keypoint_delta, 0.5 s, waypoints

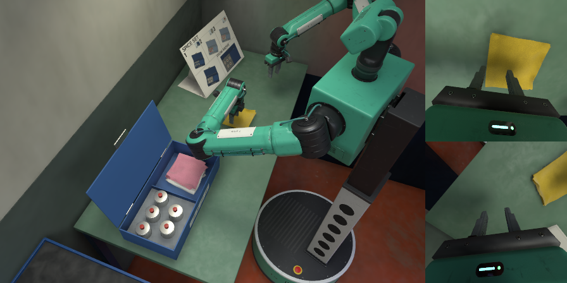R 299 1116 1321, 0 100 -1, -79 -1 -62, 38. L 97 1228 1124, 2 100 4, 47 -5 88, 46. Base. Camera 2135, -1 78 62, 100 1 0

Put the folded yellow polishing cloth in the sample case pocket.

R500500500 L499504487502500501501501501 B500500500
